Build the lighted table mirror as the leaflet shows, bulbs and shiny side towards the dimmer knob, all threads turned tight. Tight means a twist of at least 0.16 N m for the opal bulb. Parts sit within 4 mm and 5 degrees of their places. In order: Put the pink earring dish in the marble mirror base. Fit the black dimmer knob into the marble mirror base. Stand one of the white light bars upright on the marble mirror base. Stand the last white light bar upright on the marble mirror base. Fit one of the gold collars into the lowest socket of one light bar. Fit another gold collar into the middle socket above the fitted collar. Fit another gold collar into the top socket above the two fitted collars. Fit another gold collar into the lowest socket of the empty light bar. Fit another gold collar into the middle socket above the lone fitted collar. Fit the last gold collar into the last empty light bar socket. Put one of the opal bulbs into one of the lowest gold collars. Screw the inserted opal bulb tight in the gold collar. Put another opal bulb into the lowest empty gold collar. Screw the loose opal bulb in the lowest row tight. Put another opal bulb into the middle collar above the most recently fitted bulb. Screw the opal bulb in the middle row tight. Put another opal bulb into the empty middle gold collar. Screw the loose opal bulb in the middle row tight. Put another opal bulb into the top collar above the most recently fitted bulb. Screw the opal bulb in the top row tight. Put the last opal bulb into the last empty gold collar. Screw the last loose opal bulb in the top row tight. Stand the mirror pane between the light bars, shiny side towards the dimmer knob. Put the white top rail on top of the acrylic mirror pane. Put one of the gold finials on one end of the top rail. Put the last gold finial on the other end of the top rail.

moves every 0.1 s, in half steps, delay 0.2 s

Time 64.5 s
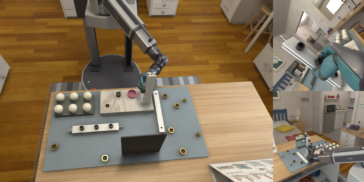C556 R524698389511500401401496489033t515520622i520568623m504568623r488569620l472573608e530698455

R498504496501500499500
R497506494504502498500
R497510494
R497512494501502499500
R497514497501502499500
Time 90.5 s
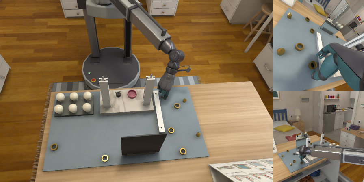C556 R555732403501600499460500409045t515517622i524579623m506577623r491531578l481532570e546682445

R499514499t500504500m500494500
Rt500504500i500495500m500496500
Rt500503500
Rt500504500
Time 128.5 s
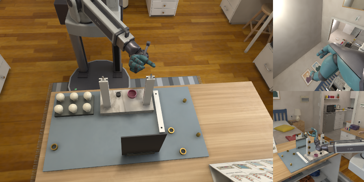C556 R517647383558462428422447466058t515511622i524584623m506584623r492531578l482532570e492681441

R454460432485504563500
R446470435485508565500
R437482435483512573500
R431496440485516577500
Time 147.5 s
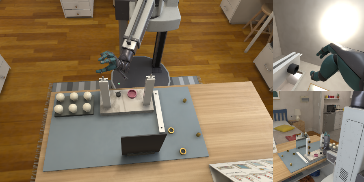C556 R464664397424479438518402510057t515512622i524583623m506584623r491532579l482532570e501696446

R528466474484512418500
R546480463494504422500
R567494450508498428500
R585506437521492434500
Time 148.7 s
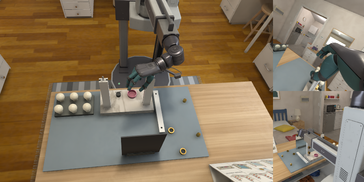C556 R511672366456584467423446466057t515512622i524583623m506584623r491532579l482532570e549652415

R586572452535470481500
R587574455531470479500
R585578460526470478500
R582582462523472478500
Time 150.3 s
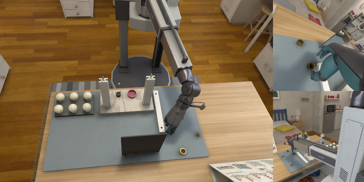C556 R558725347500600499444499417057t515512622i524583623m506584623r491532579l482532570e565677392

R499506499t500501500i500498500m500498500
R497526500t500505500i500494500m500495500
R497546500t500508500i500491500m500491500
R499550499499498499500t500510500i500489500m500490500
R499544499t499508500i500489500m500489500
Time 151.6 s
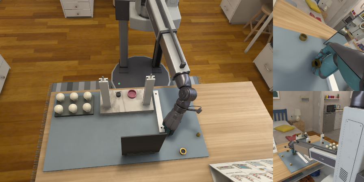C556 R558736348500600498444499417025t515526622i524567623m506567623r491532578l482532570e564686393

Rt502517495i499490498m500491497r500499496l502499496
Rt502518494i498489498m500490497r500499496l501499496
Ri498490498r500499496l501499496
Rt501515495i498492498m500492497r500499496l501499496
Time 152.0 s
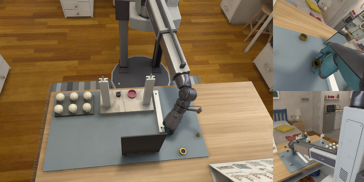C556 R558736348500600499444499417024t515527622i524566623m506566623r492530573l483531564e564686393

Rt501512497i499493499m500494498r500499496l501500497
Rt501509498i499495499m500495498r500499496
R499500499t501508498i499496499m500496499r500499496l500501498
R499482499t500506498i499497499m500497499r500499496
R496456499t500504499m500498499r500500497l500501500
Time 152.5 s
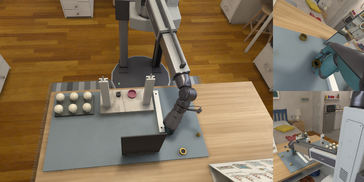C556 R558736348500600499444499417025t515526622i524566623m506566623r492529569l484530560e564686393

R487426499497504503500r500501499l500500502
R476408499494506506500t501509498i500496499m500496499
R456402500489510512500t501514496i500494499m500494498r500501498l501500501
R436404500482514516500t501516496i499493499m500493498r500500497l501500499
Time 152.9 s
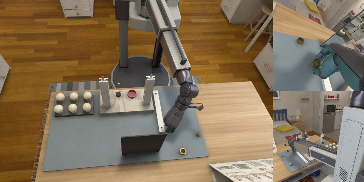C556 R556723348499600497443497418026t515525622i523566623m506566623r492529567l483531559e563674394

R426408502476518519500t501515496r499500496
R421414505474520519500t501513497l500500499
R418416505471518519500t501509498i499494499m500494498
R417418506467518518500t501506498i499496499m500496498r500500498
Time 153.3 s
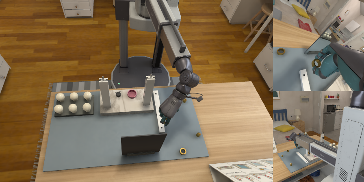C556 R542702348486598484436479426024t515527622i524566623m506566623r492529565l483531558e558661400

R417416509465518516500t501505498i500497499m500497499l501500501
R418418511464514515500t500504499i500498500m500498500r500501501l501500503
R415418514459512514500t500506499i500497500m500498500r500501503l501500505
R417422518458510515500t501510498i499495499m500495498r500500501l501500503
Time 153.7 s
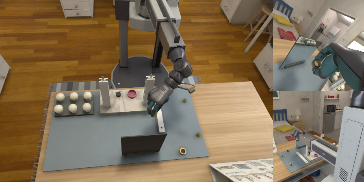C556 R524682350472589464431455443026t515526622i524566623m506566623r492529564l483531557e549655407

R413426522458510518500t501509498m500495498r500500498l501501500
R410430525459508519500t501506499i499497499m500496499
R407438528461506524500t501504499m500498499r499500498l501500501
R405444534464506532500i499498499r499500501l501500503
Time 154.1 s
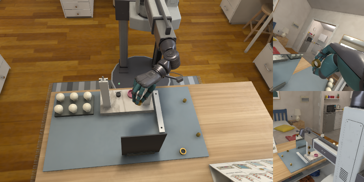C556 R505664354459571442434433465025t515526622i524566623m506566623r492529567l483531559e538653416

R405452536469506542500t500504499i500498500r499500502l500500504
R406460541473506554500t500507498i500497499m500497499
R419468539479506563500t501512497i499494499m500495499r500500498l501500501
R434478537486504567500t501513497m500494499r500500496l501500498
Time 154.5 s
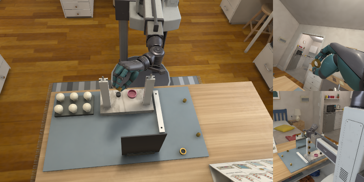C556 R484650361442541430453412487026t515525622i524566623m506566623r492530569l483531561e522660424

R450488535492498570500t501513496i499493499m500493498l501500497
R463498534496494574500t501511497m500494498r500500496
R475510535502492574500t501508498i499495499m500495498r500500496l501500498
R481522537506488572500t500506498i499497499m500497498r500500497l501500500
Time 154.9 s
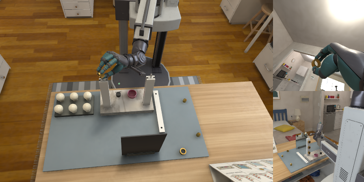C556 R471643370430502428501400496024t515527622i524566623m506566623r492529566l483531559e505673431

R484532543512484572500t500504499m500498499r500500499l501500502
R484542549516482570500t500504499i499498499r499500502l501500504
R487552554521480565500t501508498i499496499m500496499
R490562557527478562500t501514496i499493499m500493498l501501502
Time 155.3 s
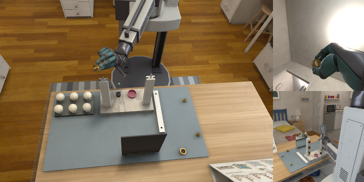C556 R467646379444472422553415493026t515526622i524566623m506566623r492529565l483531558e485681443

R496576557536474561500t502519494i499491498m499491497r500500497l501501500
R501590554543468560500i499490498l501500498
R504604548551466554500t502517495i499491498r500500496
R502610541555466547500t501514496i499492499m500493498
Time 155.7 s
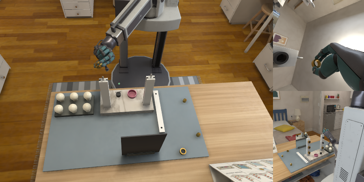C556 R467660392474470408587451491024t515527622i524566623m506566623r492529566l483531559e467682459

R501612537558466541500t501513497i498493499
R495608534559470537500t501511497i498494499m501494498l501500500
R489592529555476530500t501508498i499495499m501496499
R486574520546482524500t501506498i500497499m500497499
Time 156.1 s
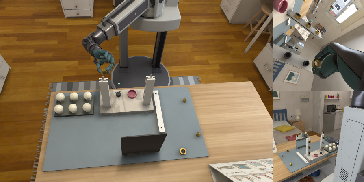C556 R469683401502504400599485502024t515527622i524566623m505566623r492529564l483530557e456680463

R490550499533488518500t500505499m500498499r499500500l501501502
R495530479521494509500t500504499i499498499r500500502l501501504
R499514472r500500504l501501505
R501506476t500508498i499496499m500496499r500500502l501500504
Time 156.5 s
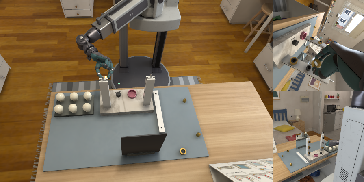C556 R467698404511533406599499511025t515526622i524566623m506566623r492529565l483531558e451677458

R501504484t501512497i499494499m500494498r500500499l501500501
Rt501516495i499492498m500492497r500500497l501500498
Rt502516495r500500496
Rt501515496i499492499r499500496l500500498
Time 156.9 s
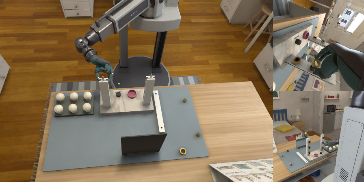C556 R467699399511535407599500511025t515526622i524566623m506566623r492529568l483531561e451677455

Rt501514496m500493498
R503504497496500502500r500500497l501500499
R504504496493502502500t501512497i499494499m500494498r500500498
R504504487t501508498i499496499m500495498
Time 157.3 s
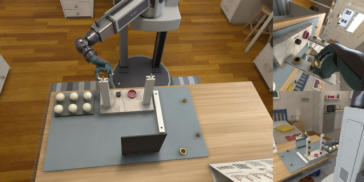C556 R467699399511535407599500511024t515527622i524566623m506566623r492529565l482531558e451677455

R502502480497502500500t501506499i499497499m500496499
R504502473t501505499m500497499r499501500l501500502
R503502470t500504499i499498499m500498499r499501502l501500504
R501502473t500504499i499498500r499501504l501500505
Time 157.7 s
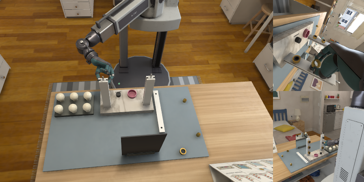C556 R468699397509532406600501510025t515526622i524566623m506566623r492529564l483531557e453678453

R501504479t500505499r500500504l500500505
R501508487494500500500t501509498i499495500m500496499r500500501l501500503
R500512494490500499500r500500497l501500499
R500514497477500498500t500507498i500496499
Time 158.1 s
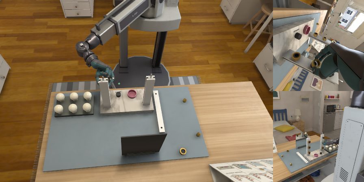C556 R468699392509531405600501510026t515526622i524566623m506566623r492530569l483531562e452679449

R501516496467500497500t500505499i500497499m500497499
R500514492465500497500t500504499i500498499m500498499r500500499l501501502
R500512489467500497500t500503499r500500502l501501503
R501508487477500498500i499499499r499500503l500501504
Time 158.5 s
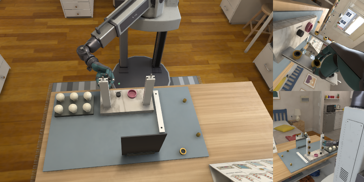C556 R469701391510513401600501510025t515526622i524566623m506566623r492530567l483530560e452689451

R502506486487500499500m500499500r499500503l500500504
R503506489t501507498i499497499m500497499
R501504490t501513497i499493499m500494498r500500499l501500501
R500502494500500500500t502519494i499490498m500490496r500499496l501500498
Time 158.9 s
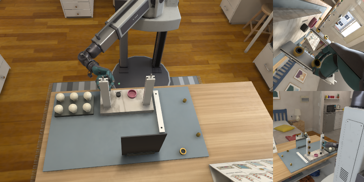C556 R469701388510498401600501510026t515525622i524567623m506566623r492530571l482531564e452695449

Rt502521493i498488498m499489496l501500497
Rt502519494i498490498m499490497r500499496l501500496
Rt502516495i498491498m500492497r500499496l501500497
Rt501511497i499494499m500494498r500500497
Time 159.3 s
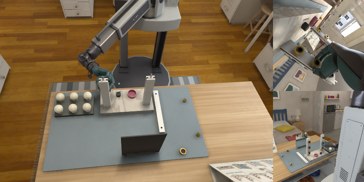C556 R469701388510497401600501510024t515527621i524566623m506565623r492529569l483531561e452695449

Rt500504499i500498500m500498499r500500501l500500501
Rt499500500i501500500m500501500l500500502
Rt500499500i500501500
Rm500501500
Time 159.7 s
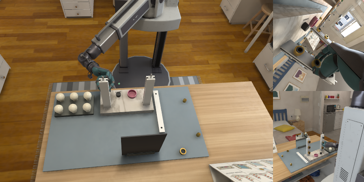C556 R469701388510497401600501510025t515526622i524566623m506566623r492529568l482530559e452695449

Rt500499500i499501500
Rt500498500i500503500m500503500
Rt500493500i500509500m500508500r500501503l500500502
Rt500492500i500509500m500509500r499502505l500501506
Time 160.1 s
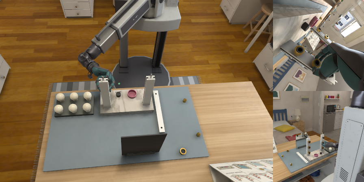C556 R469701388510497401600501510029t515524622i524568623m506568623r492529569l482530560e452695449

Rt500495500r499502506l500501505
Rt500499500r500501506l500501505
Rr500501503l500502504
Rr500501502l500501502
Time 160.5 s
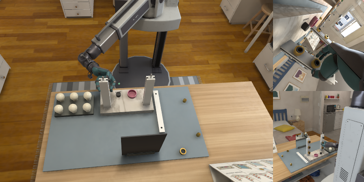C556 R469701388510497401600501510044t515517622i524577623m506577623r491531574l482531565e452695449

Rl500501503
Rm501500500r500500501
hold
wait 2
R498504520t500497500i500502500m500503500
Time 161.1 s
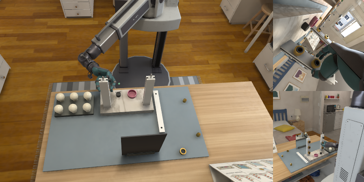C556 R469701388510497401600501510044t515518622i524577623m507577623r491531578l482532570e452695449

R500502544501500499500t500494500i500506500m500506500
R521488550515496493500t500493500i500506500m500507500
R545472540532492486500
R570458514550492482500
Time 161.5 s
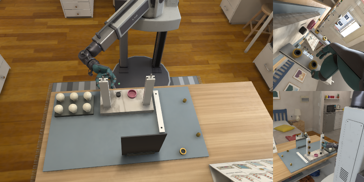C556 R470700395511501401599498511054t515513622i524582623m507582623r491531578l482532570e454692456

R584454484564494476500
R586458450570502476500
R577466424570510478500
R570472406565514481500
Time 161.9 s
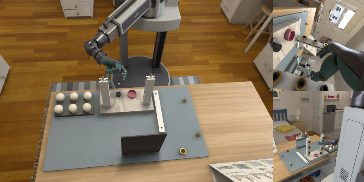C556 R487692393517542411597478508058t515511622i524583623m507584623r491531578l482532570e466674450

R568478396558516483500
R571486396553514487500
R572492401549512492500
R575496409547510497500
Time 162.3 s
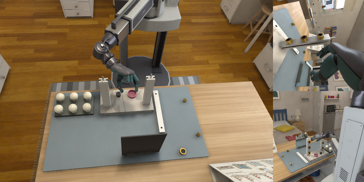C556 R503687374515576436593468484058t515511622i524583623m507584623r491531578l482532570e478660425

R581502417545510499500
R587504423541508500500
R591506424538508503500
R599508425533508506500
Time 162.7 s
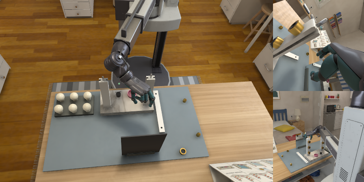C556 R521687357512593464591475468058t515511622i524584623m507584623r491531578l482532570e494652400

R604510428527510506500
R606518432523514505500
R603528432520520505500
R596544431517528505500
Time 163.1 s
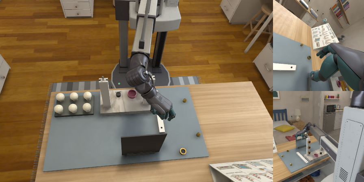C556 R543689343506599485589488456058t515511622i524584623m507584623r491531578l482532570e516649379

R587560431516536504500
R575574433511542503500
R565586435509544503500
R548592446504538501500
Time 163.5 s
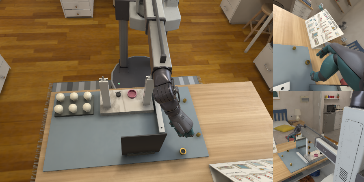C556 R562701329500600497575498434058t515511622i524584623m507584623r491531578l482532570e537656366

R532594461500530500500
R515580478500518500500
R504560490
R497546497497502500500
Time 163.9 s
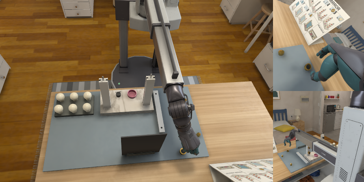C556 R571718320500600500559501419058t515511622i524584623m507584623r491531578l482532570e548672361

R496532499
R499520499
hold
hold
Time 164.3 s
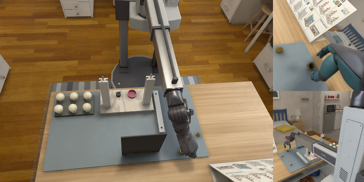C556 R571725320499600499558500419058t515511622i524584623m507584623r491531578l482532570e548678361

hold
hold
R497502497
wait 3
R496526499t500503500m500496500
R494548497501498499500t500506500i500497500m500493500
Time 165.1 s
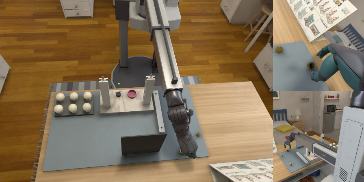C556 R571725320499600499558500419058t515511622i524584623m507584623r491531578l482532570e548678361

R496554496t500510500i500493500m500490500
R497548497t500510500i500492500m500489500
R498530496i500493500m500489500
Rt500504500i500494500m500495500
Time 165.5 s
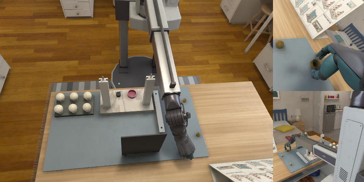C556 R570735320500600500559500419041t515520622i524578623m507574623r491531578l482532570e547686361

Rt500503500i500492500m500496500
hold
Rt500504500
Rt500501500i500497500
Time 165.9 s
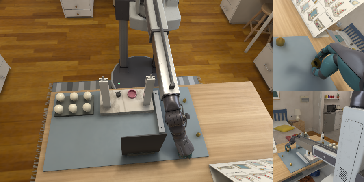C556 R570736320500600500559500419029t515524622i524569623m507567623r491531578l482532570e547687361

Rt501509497i499492498m499494498r500499498l501500499
Rt502516495i498488498m499490497r500499496l501499496
Rt501515496i499491498m499492497
Rt501513497m500494498r500499496l502499496
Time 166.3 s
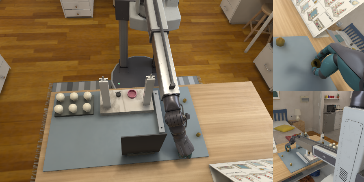C556 R570736320500600500559500419025t515526622i524566623m506565623r491531577l482532568e547687361

Rt501510498i499493499m500496499r500499496l502500496
Rt501508498i499495499m500497499r500499496l501500496
Rt501506498i499496499m500498499r500499496l500499496
Rt500504499i499496499m500498499r500499496l500500498
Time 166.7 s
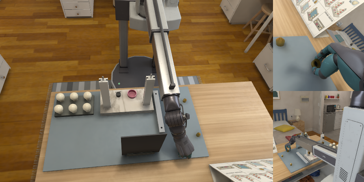C556 R570736320500600500559500419025t515525622i524566623m506565623r492530572l484531563e547687361

Rt500504499i500497499m500499499r500500497l500500501
Rt500503500m500499500r500501499l500500503
Rt501504499r500501501l500500504
Rt501510498i499496500m500497500r500501500l500500502
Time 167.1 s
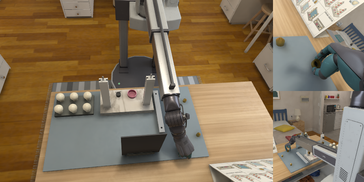C556 R570736320500600500559500419026t514524622i524565623m506565622r492529570l483531561e547687361

R500506492t502512497i499495499m500496499r500500496l501500499
R501506490i499494499r500499496l501500497
Rt501507498i499494499r500499496l501500497
Rt501505499i499496499m500497499r500500497l501500499
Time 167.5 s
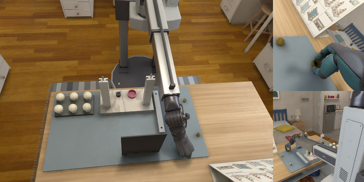C556 R570736320500600500559500419025t515526622i524566623m506565623r492530569l483531561e547687361

Rt500504499m500498499r500500499l500500502
Rr499500501l500500504
Rt500504500i499497500m500499500r499500503l500501505
R500490489t501507499i499496500m500498500
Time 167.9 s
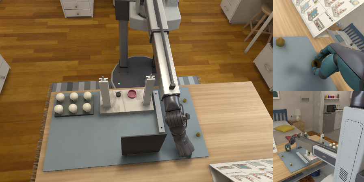C556 R570736320500600500559500419026t515524622i524565623m506565623r492529568l483530561e548687361

R500468489t501509498i499495499m500497499r500500499l501501501
R497438494500498500500t501507498i500496499m500497499
R492410503500494500500t501505498m500498499l501500500
R479396522500486500500t500504499r500500499l501500501
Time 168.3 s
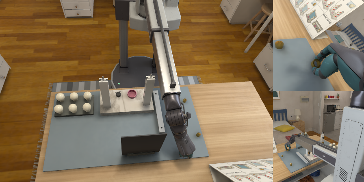C556 R570728319500600499559500420025t515525622i524566623m506565623r492530571l483531563e547680360

R467394543500474500500i499497500r500500501l500500503
R456400558499466499500t501506499
R445410566496462499500t501508498i499496499r500500499l500500501
R434422572493462496500t501506499l501500500
